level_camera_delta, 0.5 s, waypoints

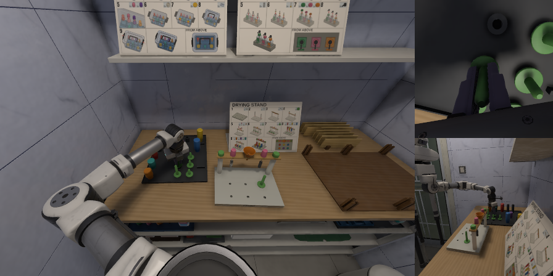R -156 591 498, -8 99 13, 87 0 50, 12. Base. Camera 637, 0 65 76, 100 0 0

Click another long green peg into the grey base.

R547437460500513500489
